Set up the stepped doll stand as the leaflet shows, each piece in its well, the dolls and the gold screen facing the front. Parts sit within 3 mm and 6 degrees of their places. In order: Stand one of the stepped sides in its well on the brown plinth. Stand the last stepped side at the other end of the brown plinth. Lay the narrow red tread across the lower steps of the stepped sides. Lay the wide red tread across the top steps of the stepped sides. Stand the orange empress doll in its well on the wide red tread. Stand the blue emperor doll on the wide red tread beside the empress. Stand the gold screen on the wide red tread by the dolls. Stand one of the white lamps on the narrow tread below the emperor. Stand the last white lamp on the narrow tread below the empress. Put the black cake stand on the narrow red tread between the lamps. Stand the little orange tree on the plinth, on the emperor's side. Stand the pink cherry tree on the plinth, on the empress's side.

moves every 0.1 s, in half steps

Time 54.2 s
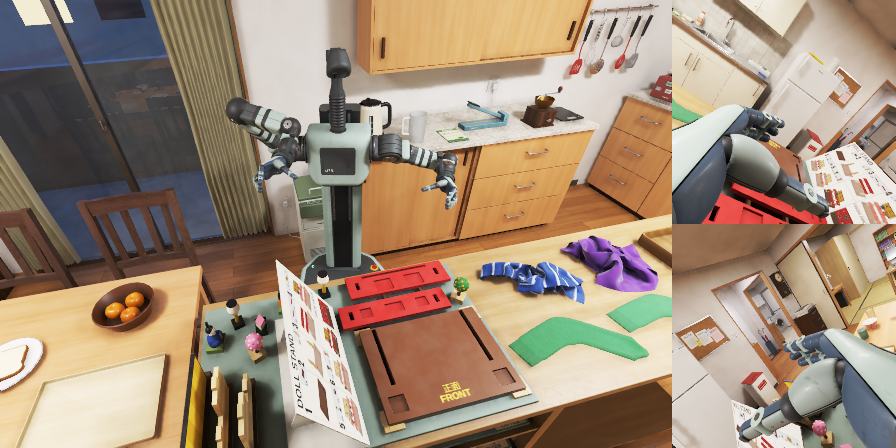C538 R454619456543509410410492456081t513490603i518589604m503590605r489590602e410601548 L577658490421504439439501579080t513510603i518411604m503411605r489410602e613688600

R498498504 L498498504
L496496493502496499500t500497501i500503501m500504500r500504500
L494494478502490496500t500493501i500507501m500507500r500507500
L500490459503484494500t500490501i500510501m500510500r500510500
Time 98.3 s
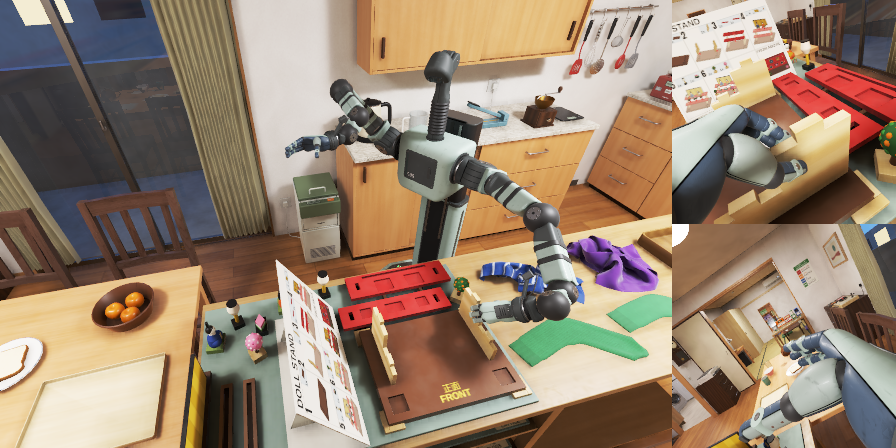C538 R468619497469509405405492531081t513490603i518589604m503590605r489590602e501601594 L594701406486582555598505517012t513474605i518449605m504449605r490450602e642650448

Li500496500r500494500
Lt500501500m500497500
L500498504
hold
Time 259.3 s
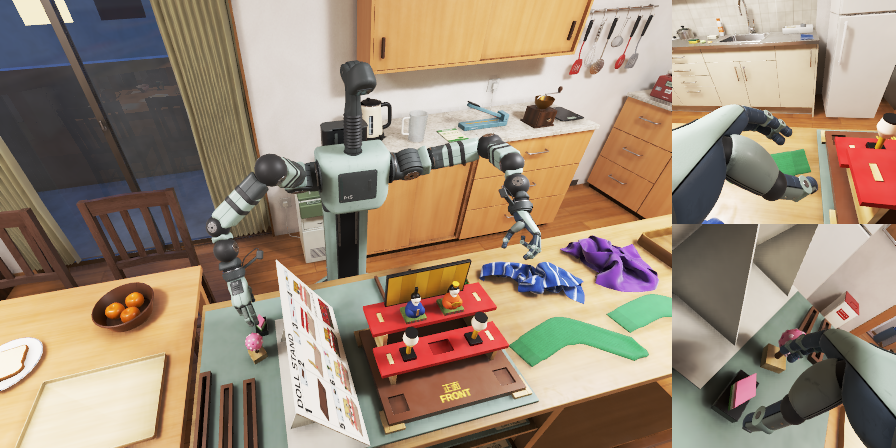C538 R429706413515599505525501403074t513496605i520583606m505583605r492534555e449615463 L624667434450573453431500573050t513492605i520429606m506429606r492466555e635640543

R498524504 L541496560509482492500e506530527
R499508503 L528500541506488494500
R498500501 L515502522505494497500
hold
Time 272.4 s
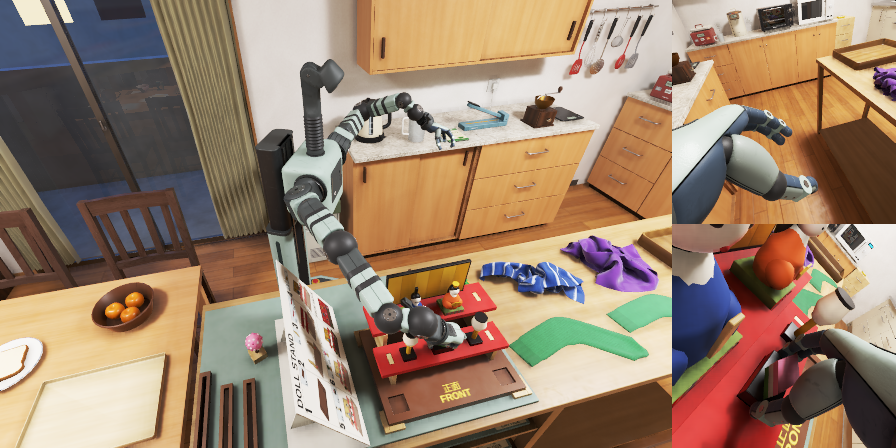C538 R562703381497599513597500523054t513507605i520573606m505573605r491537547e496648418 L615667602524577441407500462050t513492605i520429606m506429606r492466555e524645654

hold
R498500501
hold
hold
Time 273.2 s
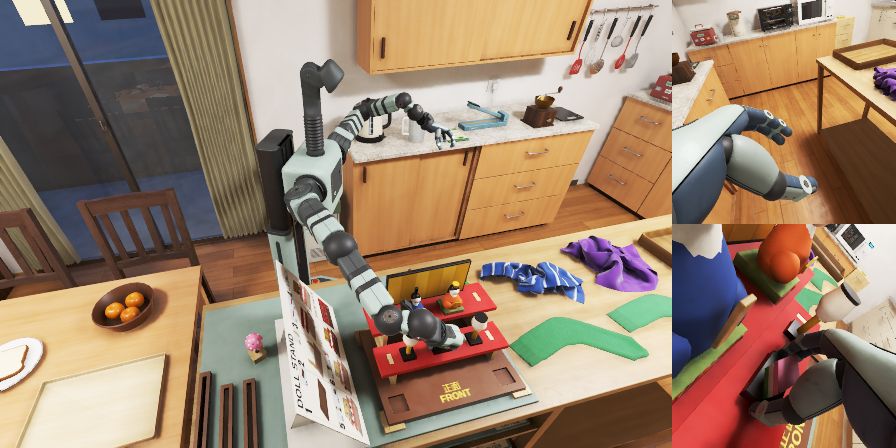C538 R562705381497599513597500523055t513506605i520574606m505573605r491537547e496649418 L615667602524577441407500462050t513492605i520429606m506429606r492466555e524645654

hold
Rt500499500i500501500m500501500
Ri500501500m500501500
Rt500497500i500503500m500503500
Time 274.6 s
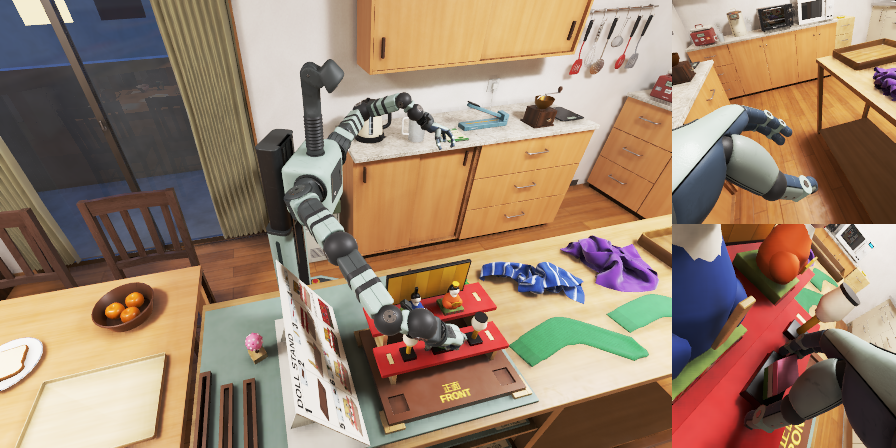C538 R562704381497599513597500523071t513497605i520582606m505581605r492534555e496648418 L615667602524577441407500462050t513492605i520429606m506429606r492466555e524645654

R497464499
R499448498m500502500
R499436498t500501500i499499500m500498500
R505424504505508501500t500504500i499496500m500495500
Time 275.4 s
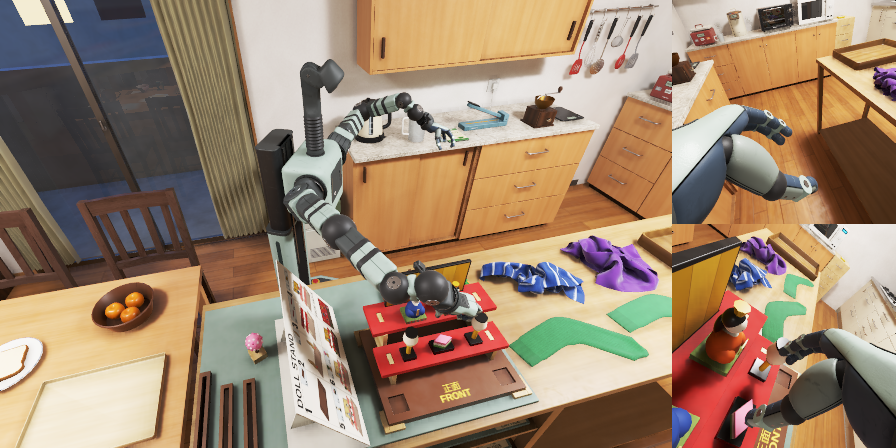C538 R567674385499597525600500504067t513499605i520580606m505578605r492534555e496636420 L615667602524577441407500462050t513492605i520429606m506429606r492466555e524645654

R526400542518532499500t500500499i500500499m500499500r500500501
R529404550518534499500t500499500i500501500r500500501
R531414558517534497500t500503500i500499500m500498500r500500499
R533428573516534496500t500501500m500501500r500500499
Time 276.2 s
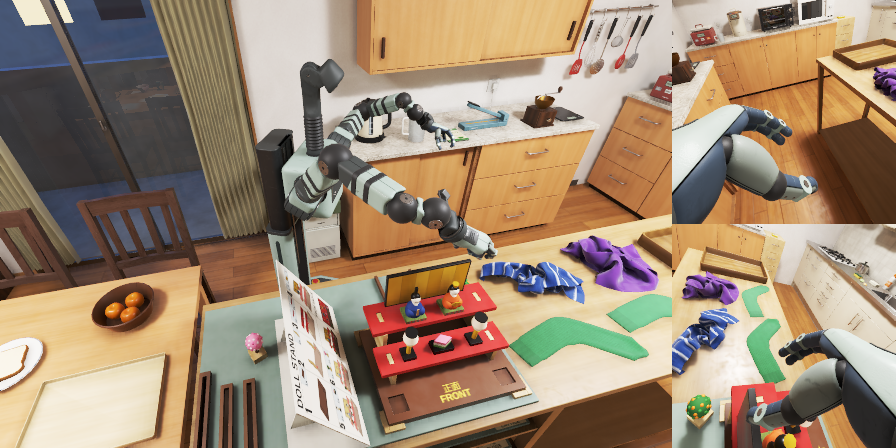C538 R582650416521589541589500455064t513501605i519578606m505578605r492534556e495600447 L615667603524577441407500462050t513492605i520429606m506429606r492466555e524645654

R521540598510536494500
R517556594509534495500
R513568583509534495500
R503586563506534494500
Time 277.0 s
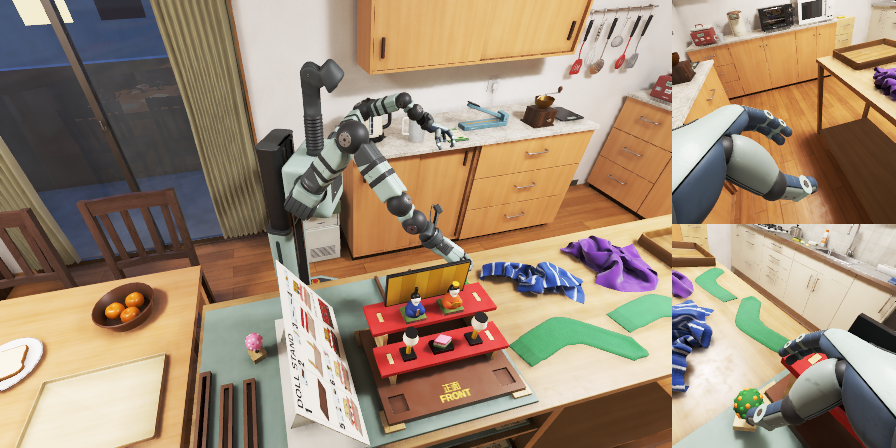C538 R585684437546583532558499419064t513501605i519578606m505578605r492534556e506596473 L615667603524577441407500462050t513492605i520429606m506429606r492466555e524645654

R503594494501524497500
R507572501501518497500
R505546501501512497500
R502522499
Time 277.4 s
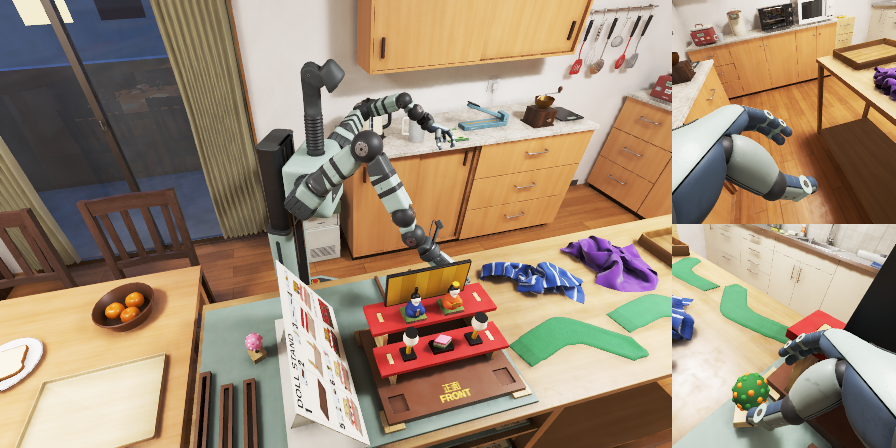C538 R587697437551582527548499413064t513501605i520578606m506578605r492534556e516604474 L615668603524577441407500462050t513492605i520429606m506429606r492466555e524645654

hold
R498502497501500502500
hold
hold
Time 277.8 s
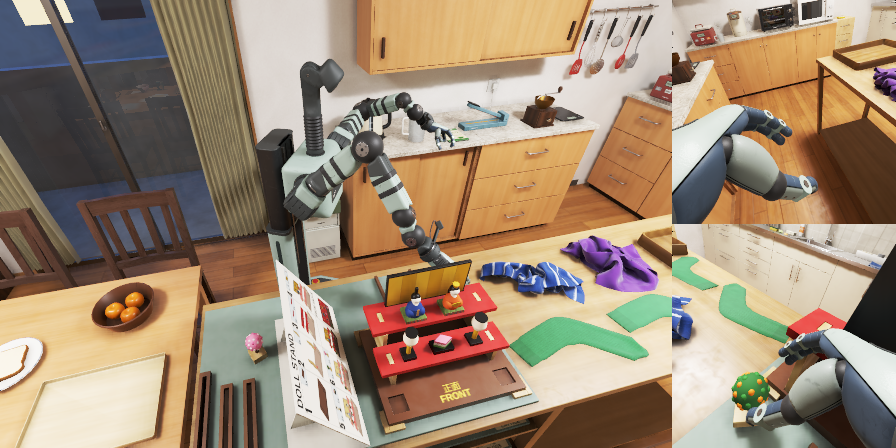C538 R587698437550582526548499412064t513501605i519578606m506577605r492534556e517604475 L615667603524577441407500462050t513492605i520429606m506429606r492466555e524645654

R503512498
R510524497m499500500
R517536497504502502500
R520538498m498502500
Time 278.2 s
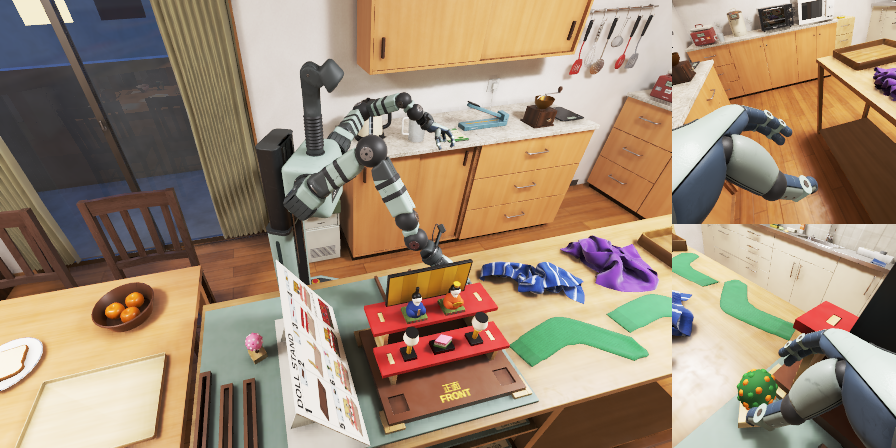C538 R589703438550583527548500412063t513501605i520578606m506575606r492534556e520607474 L615667603524577441407500462050t513492605i520429606m506429606r492466555e524645654

R517540497m498503499
R515534498m499499499
R511528499t500504500i500496500m500495500
R507522501t500507500i500493500m500492500
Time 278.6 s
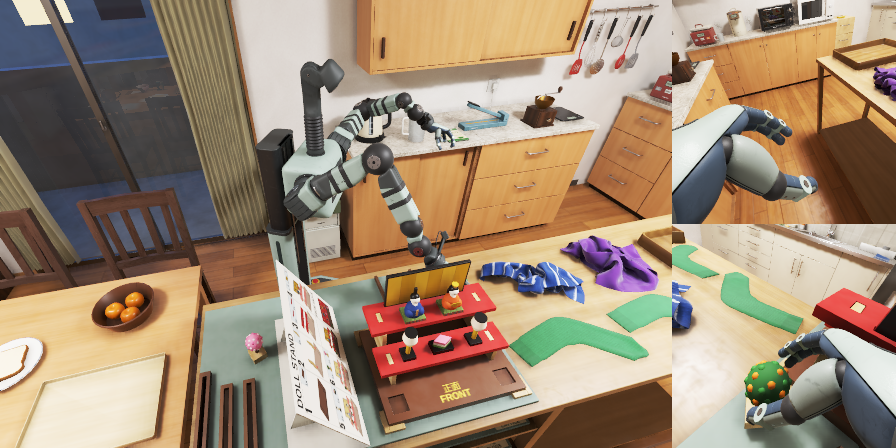C538 R593710438550583527547500412058t513503605i519576606m505572605r492534556e524613473 L615667602524577441407500462050t513492605i520429606m506429606r492466555e524645654

R504512502t500510500i500490500m500489500
Rt500510500i500490500m500489500
Rt500510500i500489500m500495500
Rt500501500i500500499m500499500
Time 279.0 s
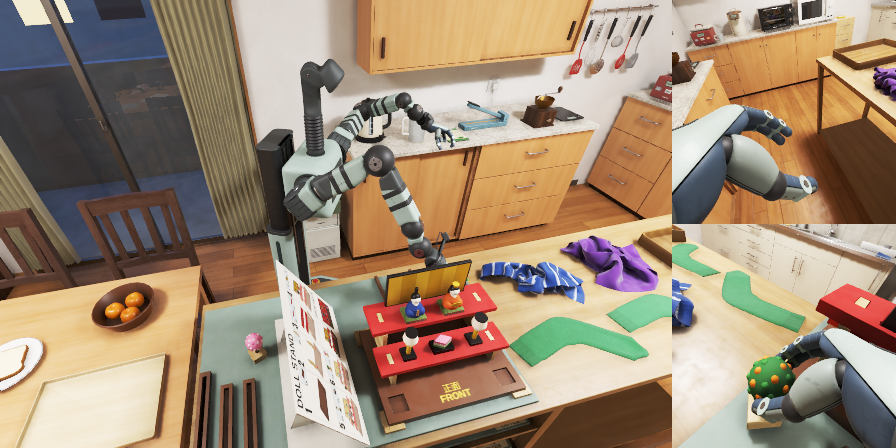C538 R593711439550583527547500412042t513510605i520565606m505564606r492534556e525614473 L615667603524577441407500462050t513492605i520429606m506429606r492466555e524645654

Rt500508499i500499499m500495498r500500498
Rt501516497i500495499m500491497
Rt501519497i499493500m500490497r500500497
Rt501520496i499489499m500487497
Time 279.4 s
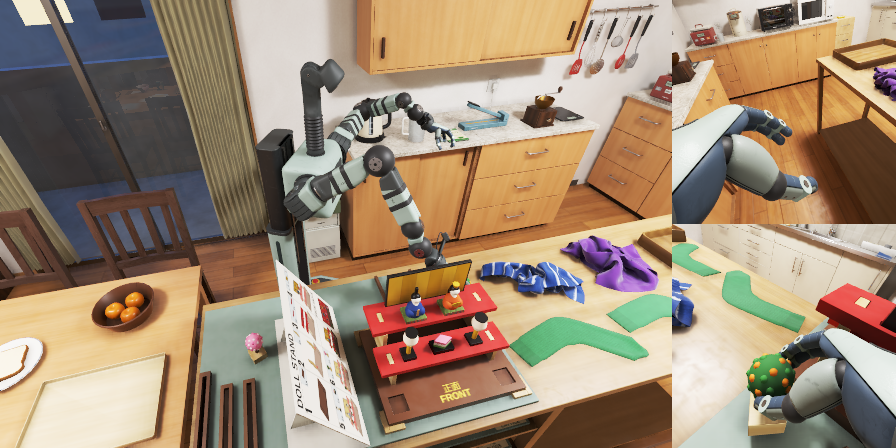C538 R593711439550583527548500412038t513514604i520566605m505562605r492534553e525614473 L615667603524577441407500462050t513492605i520429606m506429606r492466555e524645654

Ri499488498r500500498
Rr500500498
R497488499r500500498
R497478499t501514498i499493499m500492498r500500498
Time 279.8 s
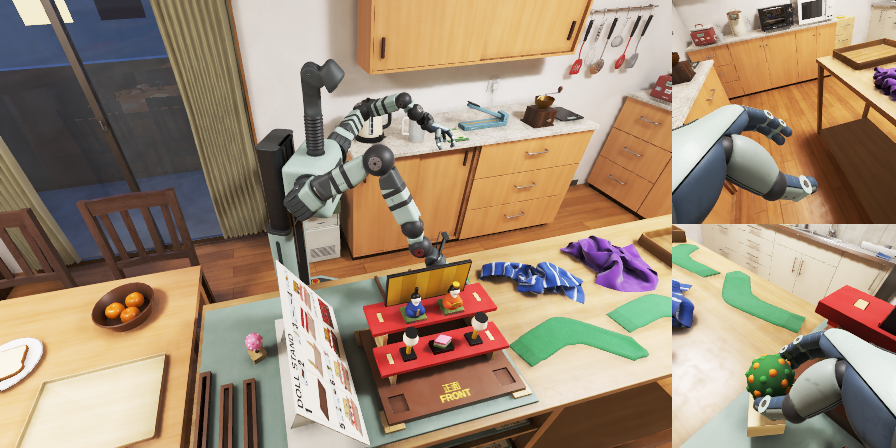C538 R593709439550582527548500412037t513513605i520564605m505561605r492534551e525614473 L615667603524577441407500462050t513492605i520429606m506429606r492466555e524645654

R497474499r500500498
R496478498r500501498
R498486497r500501498
R499494498
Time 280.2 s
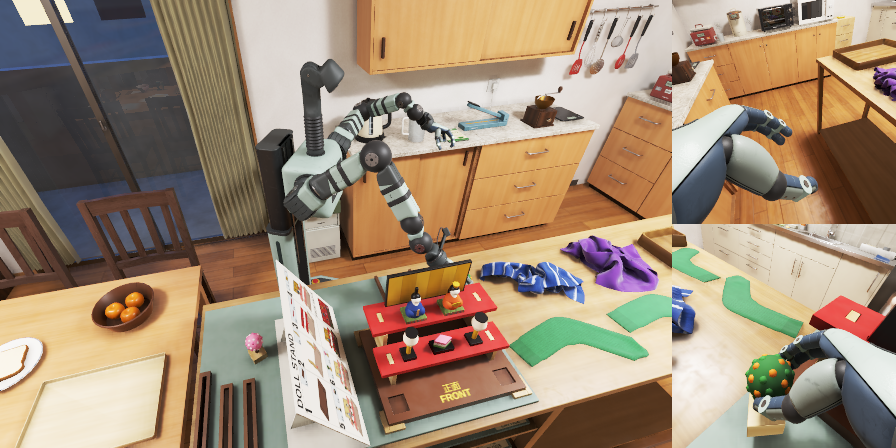C538 R593706438550583527548500412038t513512605i520564605m505561606r492535548e523611474 L615667603524577441407500462050t513492605i520429606m506429606r492466555e524645654

hold
Rr500501499
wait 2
R496498498
R497500495
hold
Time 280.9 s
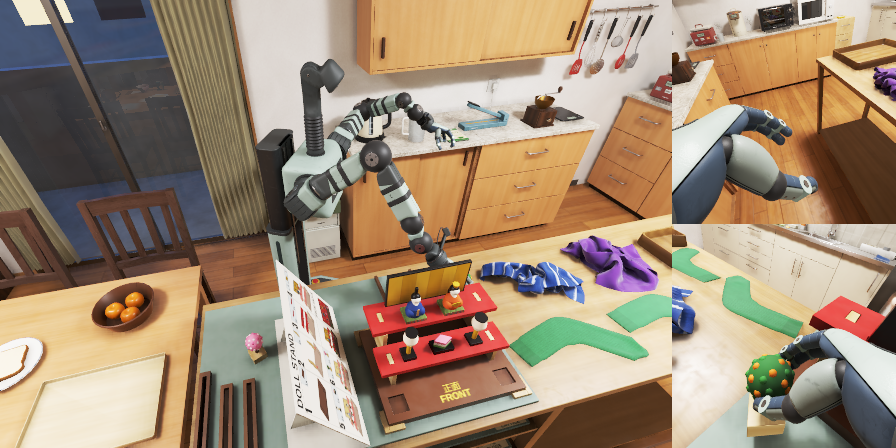C538 R593706438550583527548500412038t513512605i520564605m505561606r492536547e523611474 L615667603524577441407500462050t513492605i520429606m506429606r492466555e524645654

hold
hold
R498482501
R502462503
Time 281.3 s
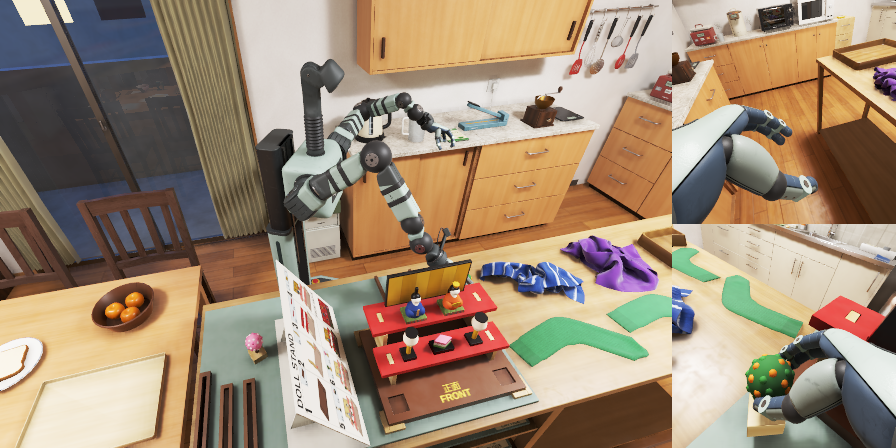C538 R593705438550583527548500412038t513512605i520564605m505561606r492536547e522611474 L615667603524577441407500462050t513492605i520429606m506429606r492466555e524645654

R510436506499500498500
R518416504500500496500e474468524
R530404499499502494500
R536402495499502494500
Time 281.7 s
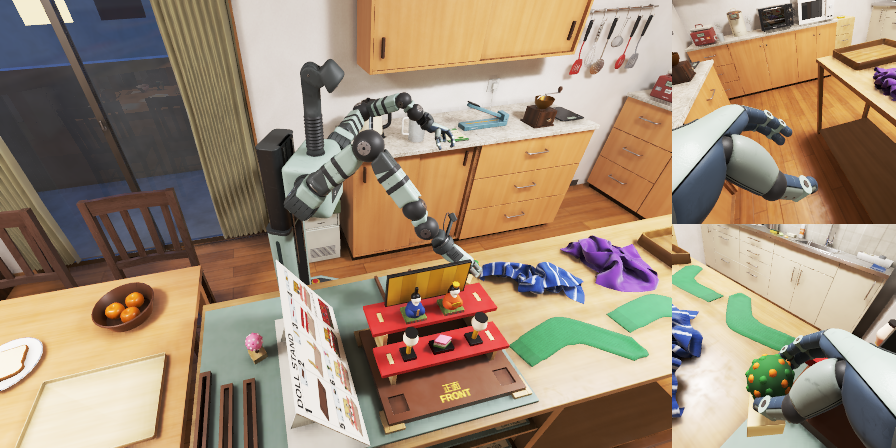C538 R597689439552581526547499412038t513512605i520564605m505561606r492536547e517604478 L615667603524577441407500462050t513492605i520429606m506429606r492466555e524645654

R541402488499502494500
R542406476499502494500
R540410461499502494500
R539416450501500493500
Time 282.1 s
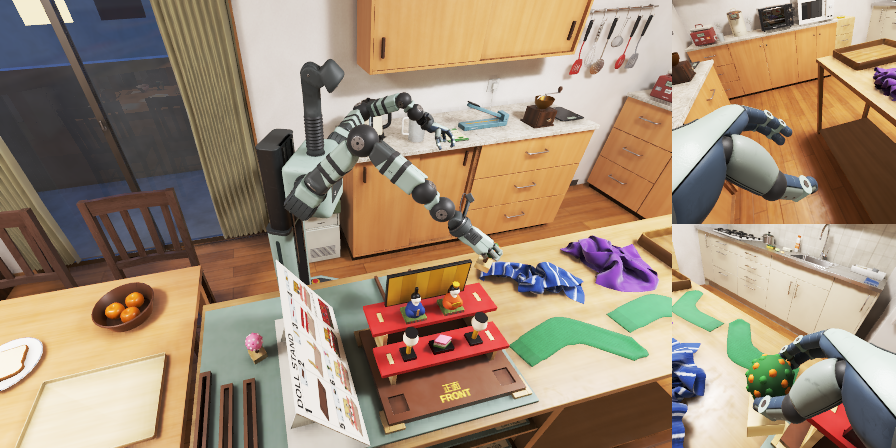C538 R607670435555580525546496411038t513512605i520564605m505561606r492536547e513601477 L615667603524577441407500462050t513492605i520429606m506429606r492466555e524645654

R539422448501500493500
R536432450499502494500
R528446464497502495500
R517464477
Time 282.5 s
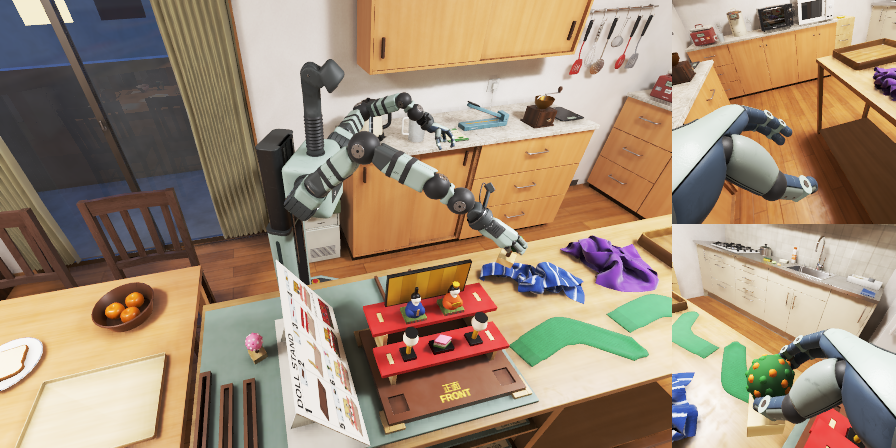C538 R615656425558578524545493411038t513512605i520564605m505561606r492536547e514603470 L615667602524577441407500462050t513492605i520429606m506429606r492466555e524645654

R507480489501500497500
hold
hold
Rm500491497
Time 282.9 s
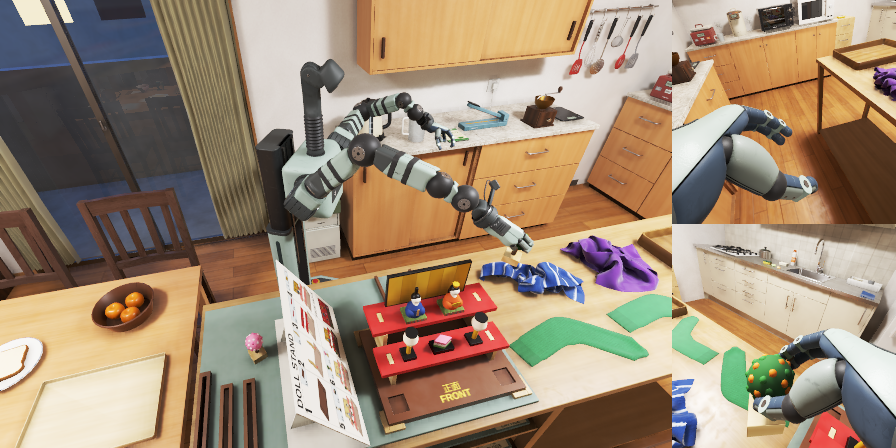C538 R616653423559577524545493411038t513512605i520564605m505561606r492536547e514603469 L615667603524577441407500462050t513492605i520429606m506429606r492466555e524645654

hold
B501501494
B503504483
B506507470
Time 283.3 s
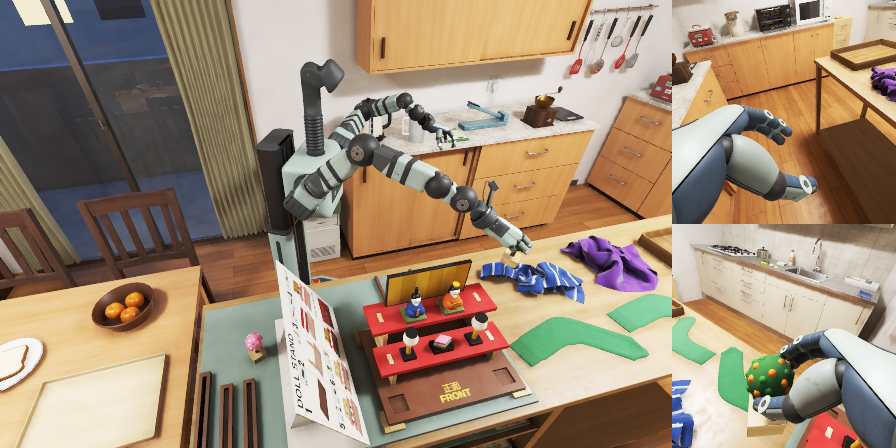C538 R614653421560577523543493410038t513512605i520564605m505561605r492536547e513603468 L617667600523577441407500464050t513492605i520429606m506429606r492466555e527645653

B509509458
B511511448
B513513438
R496500498 B514514431
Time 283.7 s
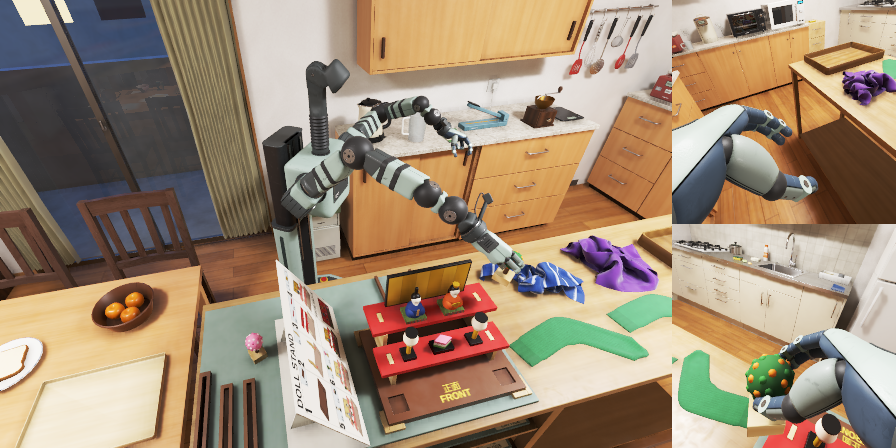C538 R601653403562577514530493405038t513512605i520564605m505561605r492536547e508604465 L629668580514577438402500478050t513492605i520429606m506429606r492466555e547645646

B516515425
B516516421
B517517420
B516517420
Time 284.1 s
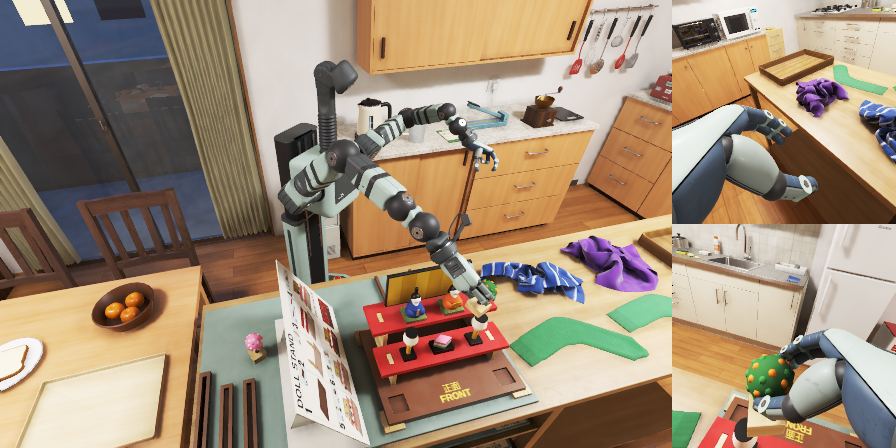C538 R575653380564577500508493401037t513512605i520564605m505561605r492536547e498604461 L642667546500577437400500500050t513492605i520429606m506429606r492466555e577645628

B516516423
B515515427
B514513433
B512512441
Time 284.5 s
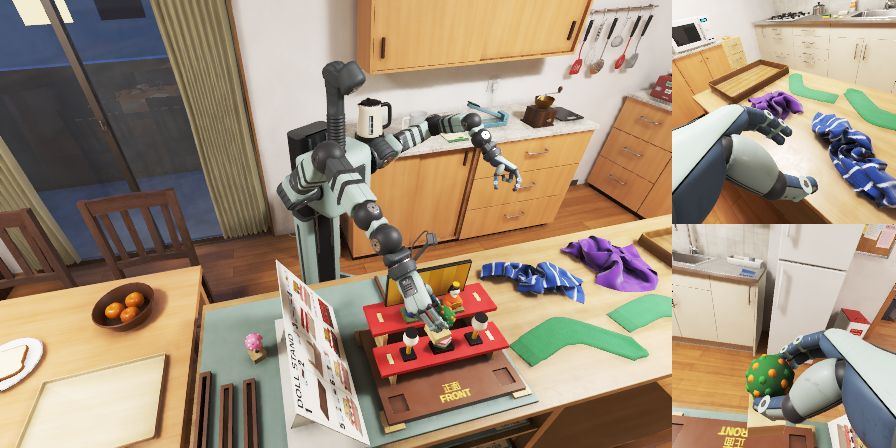C538 R546653364562577486486493401037t513512605i520564605m505561605r492536547e488603459 L647668512486577438402500522050t513492605i520429606m506429606r492466555e601645606

B510510451
B508508462
B505506474
B503503486
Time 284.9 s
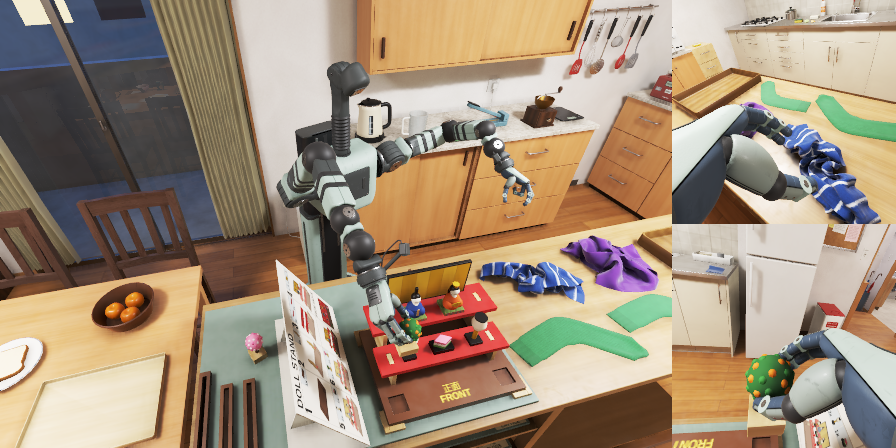C538 R529653357560577479475493403037t513512605i520564605m505561605r492536547e482603459 L647668492479577440406500533050t513492605i520429606m506429606r492466555e612645592

hold
hold
hold
hold
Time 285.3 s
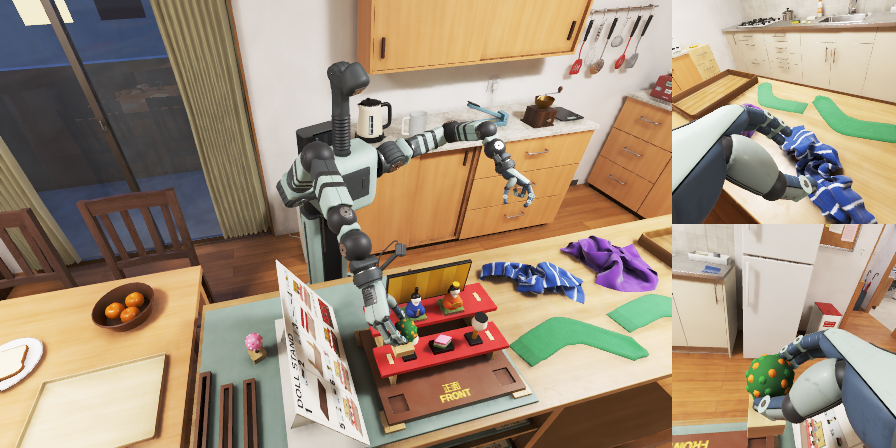C538 R528653357560577478474493404037t513512605i520564605m505561605r492536547e482603459 L646667491478577440406500534050t513492605i520429606m506429606r492466555e613645591

hold
R499516498
R497534495
R496562489499500498500
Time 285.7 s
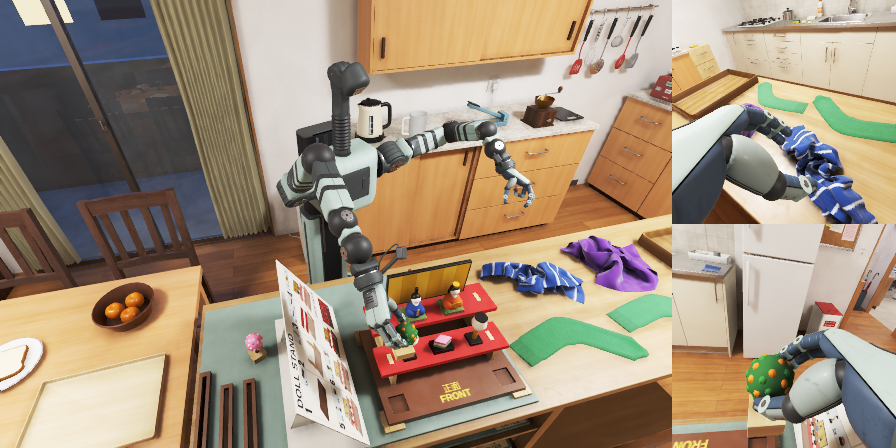C538 R528657357560577478474493404037t513512605i520564605m505561605r492536547e483605458 L647667491478577440406500534050t513492605i520429606m506429606r492466555e613645591

R498580485
R497596483499500498500
R498602485
R498604488498500497500
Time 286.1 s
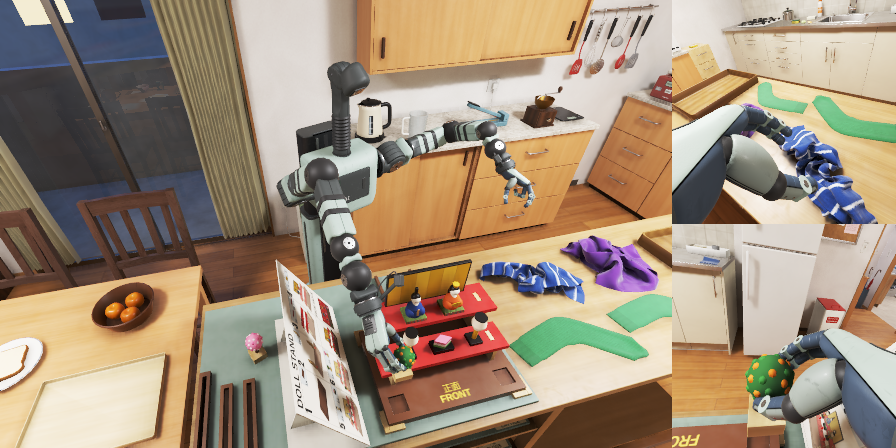C538 R528676353561576478474493404037t513512605i520564605m505561605r492536547e485613451 L647667491478577440406500534050t513492605i520429606m506429606r492466555e613645591

R500602488
R499598489
R498588492499500498500
R496568498
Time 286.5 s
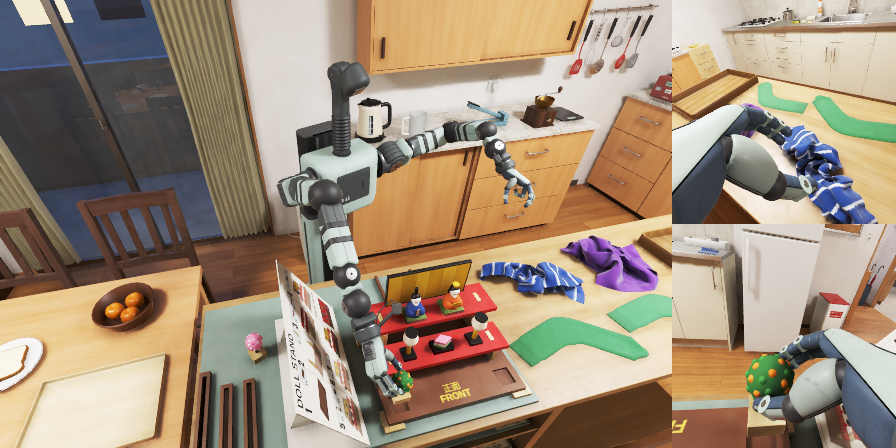C538 R528696351562575477474492404037t513512605i520564605m505561605r492536547e487625444 L647667491478577440406500534050t513492605i520429606m506429606r492466555e613645591

R497544499
R496518500499500498500
R497504502
hold
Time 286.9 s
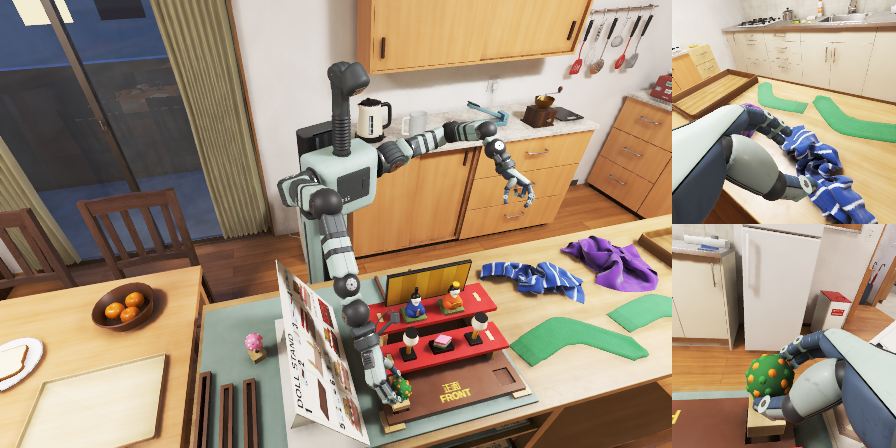C538 R528702351563574477474492404037t513512605i520564605m505561605r492536547e487629442 L647667491478577440406500534050t513492605i520429606m506429606r492466555e613645591

hold
R498504501497502499500
R499510503496502500500
R500514504496502500500
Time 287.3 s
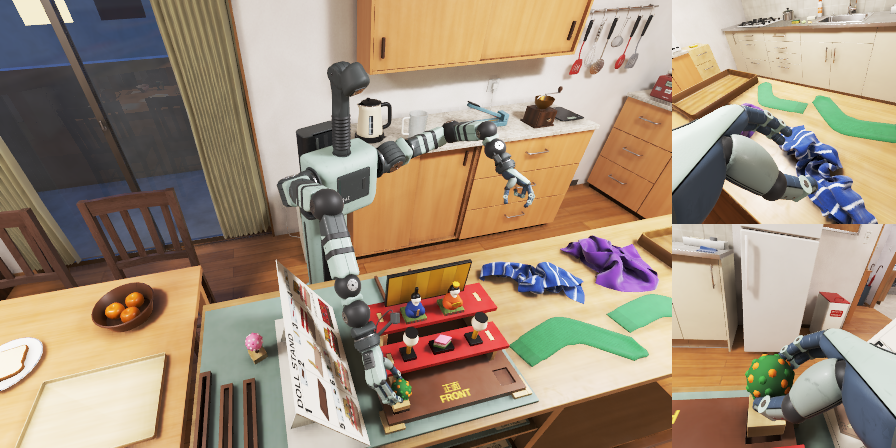C538 R529704351562574475473490404037t513512605i520564605m505561605r492536547e488630442 L647667491478577440406500534050t513492605i520429606m506429606r492466555e613645591

R498510504496500500500
R498506504
hold
R498498501
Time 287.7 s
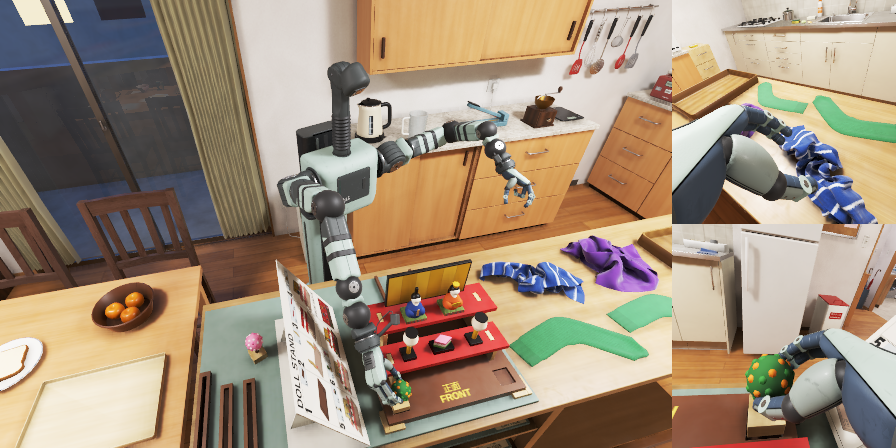C538 R529705351562574474473489404037t513512605i520564605m505561605r492536547e488631442 L647667491478577440406500534050t513492605i520429606m506429606r492466555e613645591

hold
hold
R498504501e508512498
R498510501
hold
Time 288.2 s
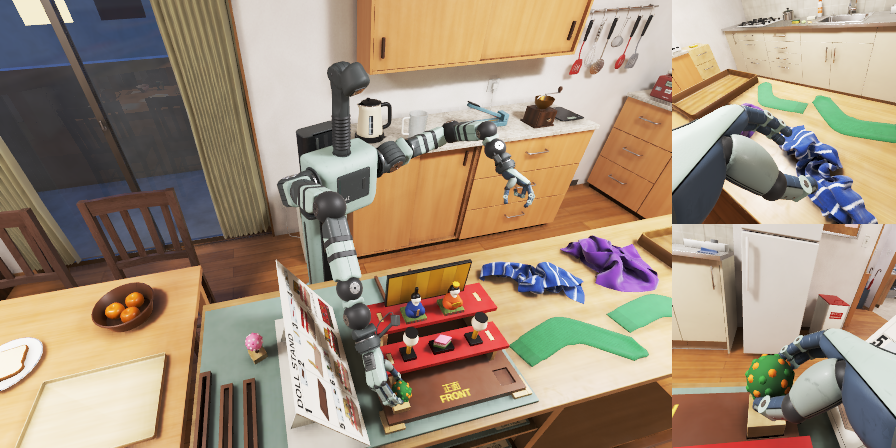C538 R529707351562574474473489404037t513512605i520564605m505561605r492536547e489632442 L647667491478577440406500534050t513492605i520429606m506429606r492466555e613645591

R496502500502502499500
hold
hold
R498502501
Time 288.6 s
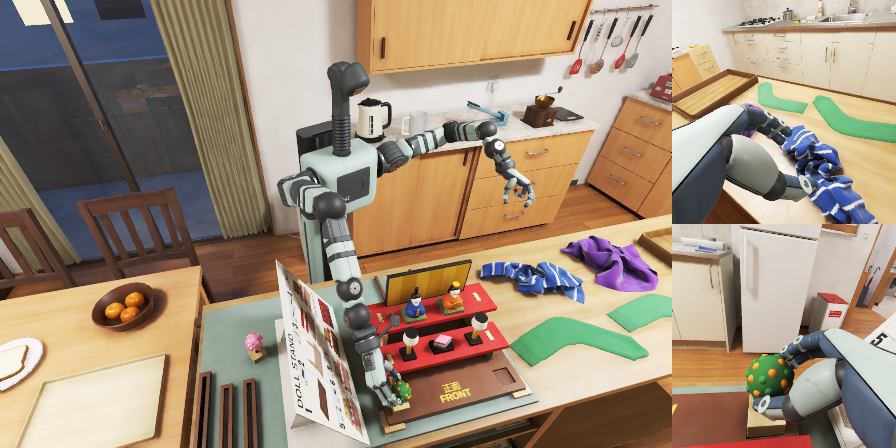C538 R529707351562574474473489404037t513512605i520564605m505561605r492536547e489632442 L647667491478577440406500534050t513492605i520429606m506429606r492466555e613645591

R498506501t500511499i499495500m501493498
R498506501t500504500i500498500m500498500
Rt500499500i500501500m500501500
hold
Ri500501500m500501500
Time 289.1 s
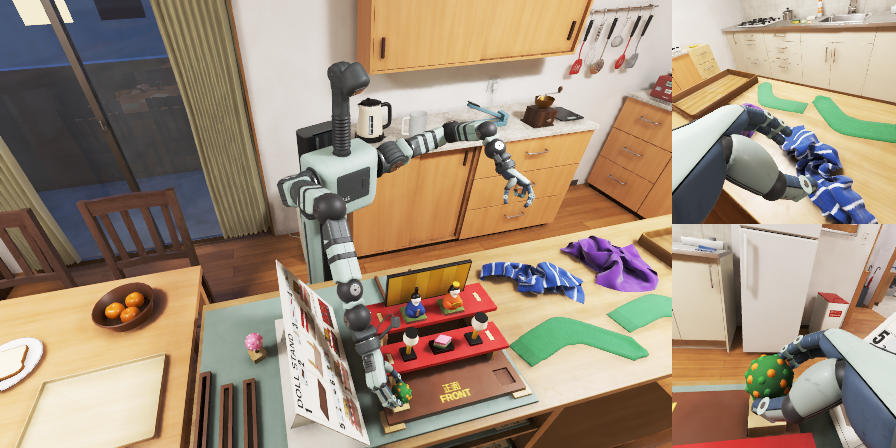C538 R529708351562574474473489404041t513510605i520566606m505563606r492536547e489633442 L647667491478577440406500534050t513492605i520429606m506429606r492466555e613645591

Rt500499500i500501500m500501500
Rt500497500i500503500m500503500
Rt500494500i500506500m500508500r500499502
Rt500496500i500504500m500508500r500499504
Rt500499500r500499504
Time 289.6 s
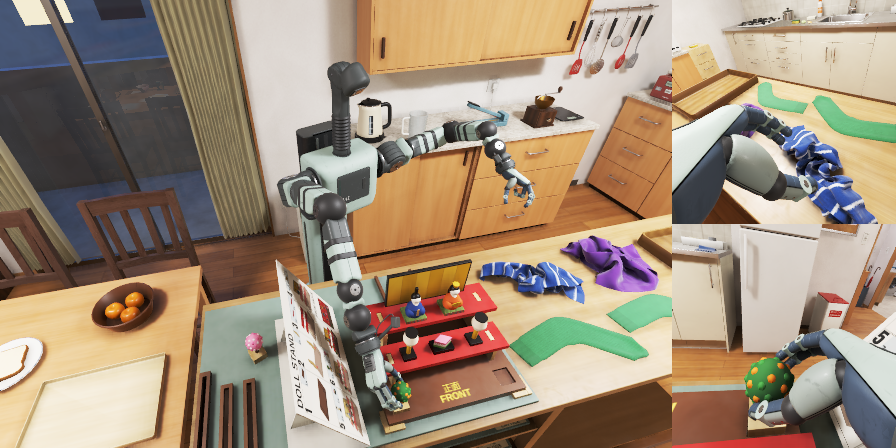C538 R529708351562574474473489404052t513506605i520571606m505570606r492535550e489633442 L647667491478577440406500534050t513492605i520429606m506429606r492466555e613645591

Rr500499505
Rt500502500r500499504
Rr500499503
Rr500500502
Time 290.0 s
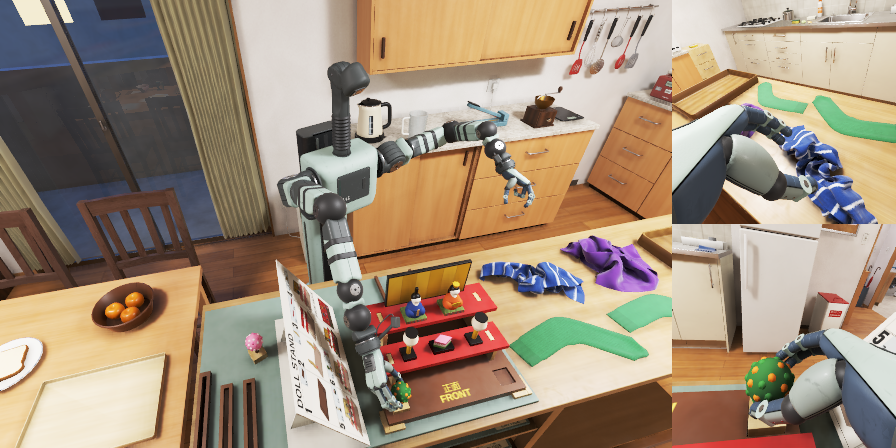C538 R529708351562574474473489404052t513507605i520571606m505571606r492534555e489633442 L647667491478577440406500534050t513492605i520429606m506429606r492466555e613645591

hold
R496496500t500498500i500503500m500502500
R489484504t500495500i500506500m500506500
R478468510t500498500i500502500m500502500
R470454512t500496500i500504500m500504500
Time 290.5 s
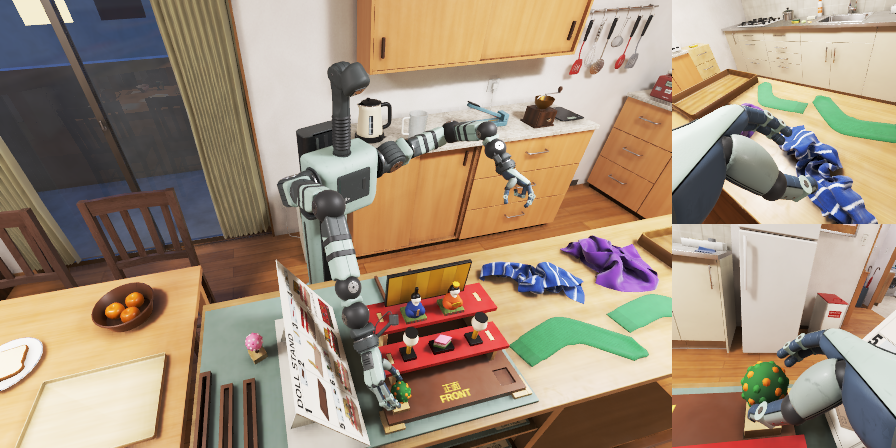C538 R528706351562574474473489404058t513504605i520575606m505575606r492534555e488629443 L647668491478577440406500534050t513492605i520429606m506429606r492466555e613645591

R465444515
R457434518502500503500
R446424519502502508500
R437416522505502509500
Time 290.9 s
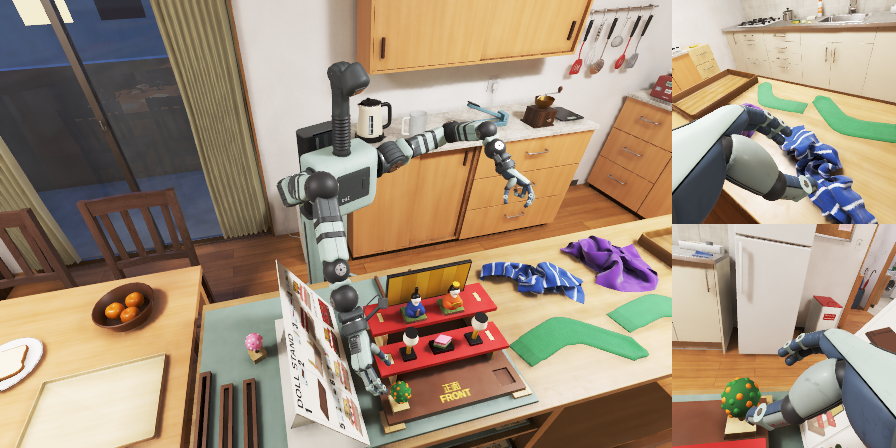C538 R519692355560575474472489405063t513501605i520577606m505577606r492534555e484617447 L647667491478577440406500534050t513492605i520429606m506429606r492466555e613645591

R429412524505504509500e474432543
R424412525506504510500
R424414525506504510500
R423416526506504510500
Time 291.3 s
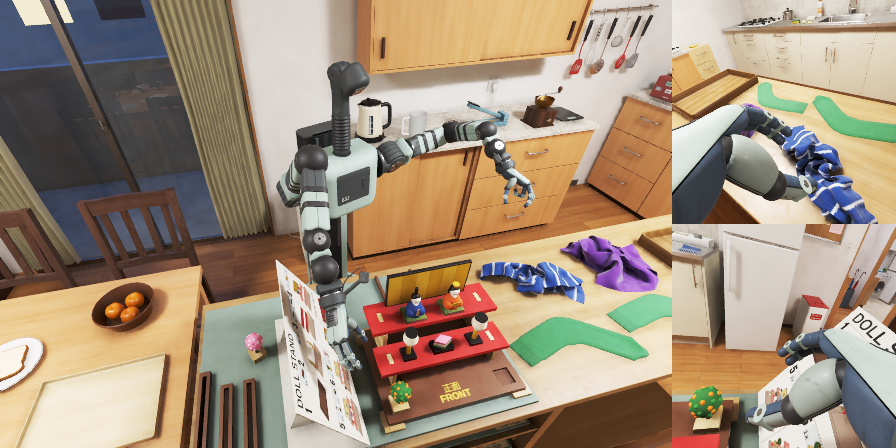C538 R504673360554580475470491405064t513501605i520577606m505577606r492534555e477603457 L647667491478577440406500534050t513492605i520429606m506429606r492466555e613645591

R420418525506504510500
R414424523506504510500
R408430525507504508500
R401442524507504508500
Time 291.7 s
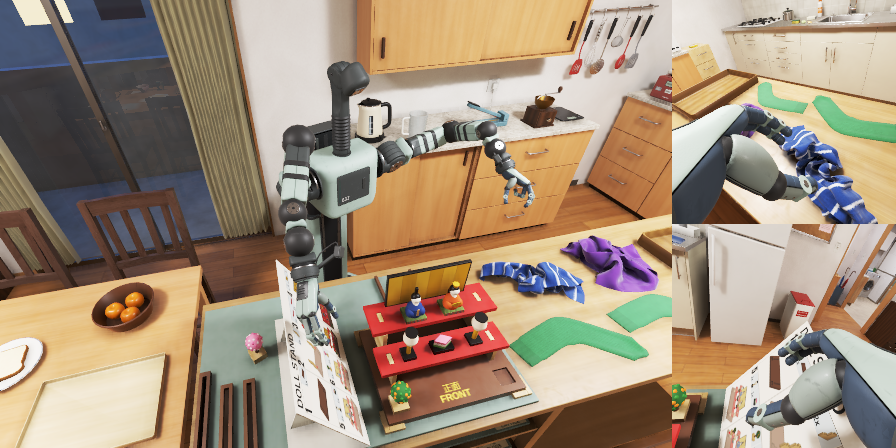C538 R487658365548585477468493406064t513501605i520577606m505577606r492534555e468593467 L647667491478577440406500534050t513492605i520429606m506429606r492466555e613645591

R396454523507504508500
R390472521505502509500
R388490522504502507500
R390512526506504506500e471498502
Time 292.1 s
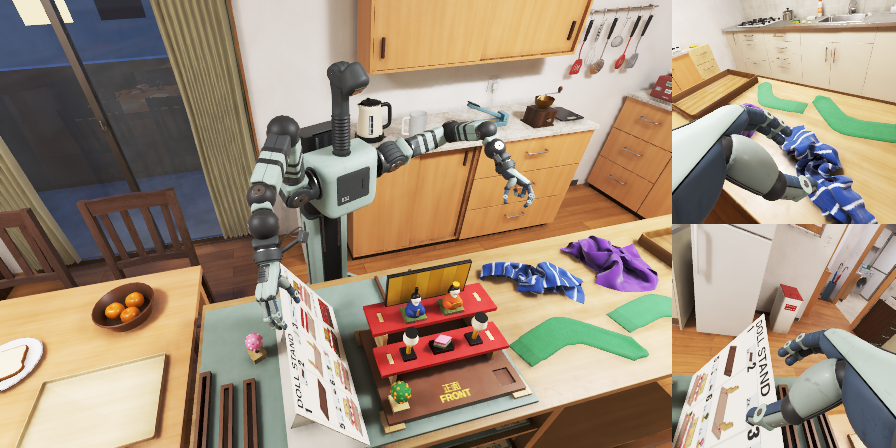C538 R464651370542588479466494406064t513501605i520577606m505577606r492534555e458590472 L647667491478577440406500534050t513492605i520429606m506429606r492466555e613645591

R393530531506504506500e495504491
R405548536503504505500e512510481 L498498501
R416560543505502504500e506512478
R426574549505502504500e491510480
